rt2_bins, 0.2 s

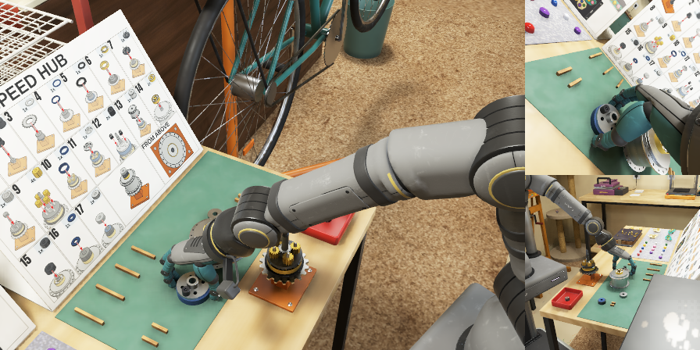R 457 251 13, 0 0 -100, 93 37 0, 57, tips 13 4 105, 20 73 105, 5 75 105. Camera 14 538 722, 53 -51 -68, -69 -72 1

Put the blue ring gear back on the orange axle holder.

0 128 128 128 128 128 128 96 128 129 128 128 126 128 128 125 128
